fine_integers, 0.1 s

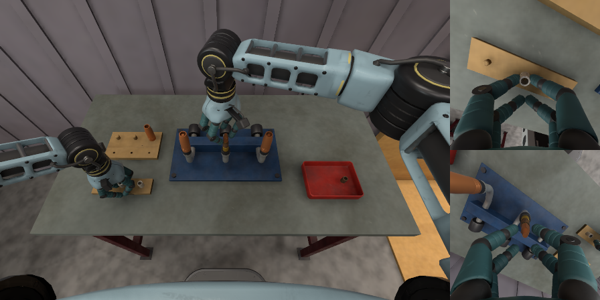R 472 10 184, 0 0 -100, -57 82 0, 19, tips 18 -17 131, 19 18 131, -19 17 131, -19 -18 131. L 379 312 30, 0 0 -100, 39 -92 0, 11, tips 19 13 131, 19 -14 131, -19 -7 129, -19 8 129. Base. Head 0 57. Camera 124 2 633, 55 0 -84, 0 -100 0
47155,1048,18437,9451,-29925,-6,1914,1842,-1744,13117,1857,1790,13121,-1857,1745,13090,-1857,-1767,13087,37926,31221,3024,-30790,-6193,-6,1092,1853,1319,13078,1857,-1393,13068,-1857,-738,12858,-1857,789,12884,0,0,0,29,9898

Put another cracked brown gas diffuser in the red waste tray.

47348,702,18465,6010,-30792,-1,1915,1843,-1716,13103,1857,1799,13116,-1857,1729,13114,-1857,-1685,13104,37920,31220,3006,-30792,-6192,-3,0,1853,1219,12978,1757,-1084,12971,-1857,-1007,12985,-1857,1032,12981,1,7,2,36,9896
